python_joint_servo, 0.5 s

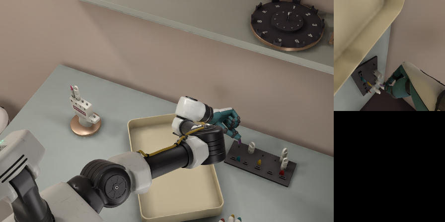R joints -37 69 72 29 -81 42, 40 -766 929, -90 -13 -42, 29 -89 -35, 0, tips 15 38 125, 17 50 125, 6 44 64, -10 42 57, -22 41 52. Torso joints 446. Base. Camera -495 101 2290, 45 -44 -78, -71 -71 -1
arm.servo_j([-0.637, 1.208, 1.263, 0.507, -1.414, 0.732])
arm.gripper.move(0.000)
arm.move_thumb(0.015, 0.038, 0.125)
arm.move_index(0.017, 0.050, 0.125)
arm.move_middle(0.006, 0.044, 0.064)
arm.move_ring(-0.010, 0.042, 0.057)
arm.move_little(-0.022, 0.041, 0.052)
torso.move(0.446)
base.move(0.000, 0.000, 0.000)

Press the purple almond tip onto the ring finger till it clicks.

arm.servo_j([-0.330, 1.160, 1.405, 0.525, -1.529, 0.115])
arm.move_thumb(0.016, 0.048, 0.122)
arm.move_index(0.018, 0.044, 0.123)
arm.move_middle(0.006, 0.044, 0.065)
arm.move_ring(-0.010, 0.041, 0.058)
arm.move_little(-0.021, 0.041, 0.053)
